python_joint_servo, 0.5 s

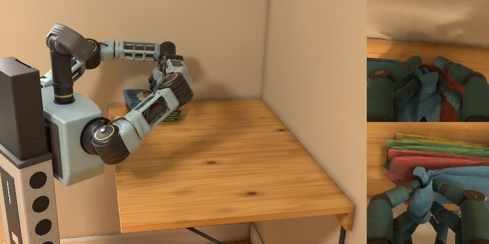R joints 115 3 -108 65 -53 54 81, 557 128 92, 20 51 -84, -90 43 4, 4, tips 19 -11 128, 19 9 129, -19 9 129, -19 -8 128. L joints 119 16 -121 61 -85 94 10, 617 234 93, 19 48 -86, 90 -43 -4, 16, tips 19 16 131, 19 -16 132, -19 -18 132, -19 18 132. Torso joints 463. Base. Camera -662 -1419 835, 60 70 -39, 76 -65 1
right.servo_j([2.013, 0.060, -1.890, 1.137, -0.919, 0.948, 1.406])
right.gripper.move(0.004)
right.move_thumb(0.019, -0.011, 0.128)
right.move_index(0.019, 0.009, 0.129)
right.move_middle(-0.019, 0.009, 0.129)
right.move_ring(-0.019, -0.008, 0.128)
left.servo_j([2.072, 0.279, -2.110, 1.062, -1.489, 1.640, 0.169])
left.gripper.move(0.016)
left.move_thumb(0.019, 0.016, 0.131)
left.move_index(0.019, -0.016, 0.132)
left.move_middle(-0.019, -0.018, 0.132)
left.move_ring(-0.019, 0.018, 0.132)
torso.move(0.463)
base.move(0.000, 0.000, 0.000)

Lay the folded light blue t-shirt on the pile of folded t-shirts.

right.servo_j([2.001, 0.053, -1.885, 1.104, -0.917, 0.961, 1.380])
right.gripper.move(0.040)
right.move_thumb(0.018, -0.026, 0.132)
right.move_index(0.019, 0.032, 0.131)
right.move_middle(-0.019, 0.026, 0.131)
right.move_ring(-0.019, -0.026, 0.131)
left.servo_j([2.055, 0.254, -2.110, 1.016, -1.493, 1.634, 0.154])
left.gripper.move(0.032)
left.move_thumb(0.019, 0.025, 0.131)
left.move_index(0.019, -0.025, 0.132)
left.move_middle(-0.019, -0.029, 0.131)
left.move_ring(-0.019, 0.026, 0.131)
